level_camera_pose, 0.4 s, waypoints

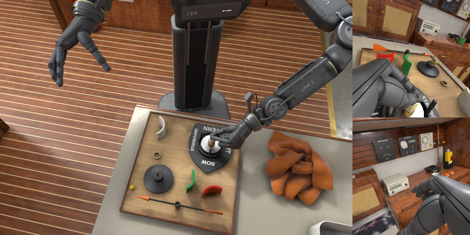R -198 429 379, 30 63 -72, -89 -10 -45, 81, tips 13 -10 103, 18 89 104, 3 90 105, -11 90 102, -24 88 86. L 108 762 403, -83 53 21, 23 -2 97, 0, tips 16 -32 105, 15 -39 104, 6 -38 53, -9 -37 47, -18 -35 43. Base. Camera 842, -1 85 53, 100 1 0
R451607345530563428411490455081t500500500i500500500m500500500r500500500l500500500 L527691351417553521523498597000t500500500i500500500m500500500r500500500l500500500 B500500500

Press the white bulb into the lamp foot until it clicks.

R451608344529563428411490455081 L527691351418554520522497597000t500475488i503518490m500500501
